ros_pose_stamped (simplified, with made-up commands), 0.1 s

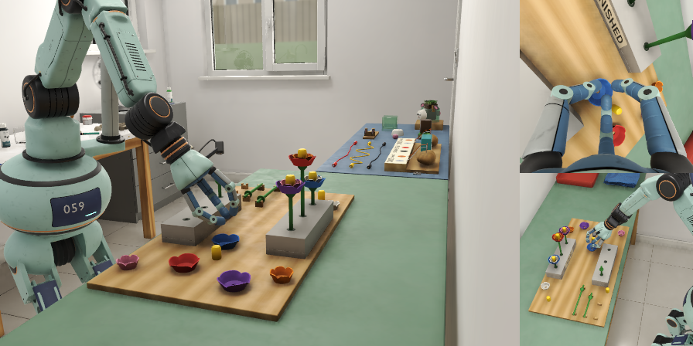R 603 49 78, 48 33 -81, 76 -62 20, 18, tips 0 -17 147, 15 8 146, -14 8 146. Base. Camera 1316 -598 406, -67 70 -25, 73 68 -3
pose: {position: {x: 0.6030, y: 0.0491, z: 0.0784}, orientation: {x: -0.846, y: -0.436, z: -0.305, w: 0.040}}
gripper: {position: 0.0180}
thumb: {thumb_x: 0.0000, thumb_y: -0.0173, thumb_z: 0.1466}
index: {index_x: 0.0149, index_y: 0.0085, index_z: 0.1464}
middle: {middle_x: -0.0144, middle_y: 0.0084, middle_z: 0.1465}
base: {forward: 0.0000, left: 0.0000, turn_left: 0.000}

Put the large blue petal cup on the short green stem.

pose: {position: {x: 0.6003, y: 0.0539, z: 0.0782}, orientation: {x: -0.888, y: -0.353, z: -0.296, w: 0.003}}
gripper: {position: 0.0182}
thumb: {thumb_x: 0.0000, thumb_y: -0.0176, thumb_z: 0.1465}
index: {index_x: 0.0152, index_y: 0.0087, index_z: 0.1463}
middle: {middle_x: -0.0143, middle_y: 0.0084, middle_z: 0.1465}
